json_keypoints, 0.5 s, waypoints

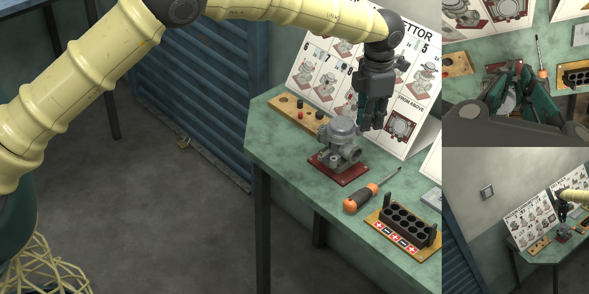R 921 -284 137, -1 0 -100, -25 -97 0, 14. Camera 175 -1190 1051, 29 70 -65, 90 -42 -5
{"arm": {"points": [922.5, -283.5, 256.7, 925.0, -267.3, 136.6, 916.7, -299.9, 136.8]}}

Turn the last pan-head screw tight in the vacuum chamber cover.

{"arm": {"points": [922.0, -285.0, 257.0, 923.2, -274.8, 137.0, 918.5, -294.2, 137.0]}}
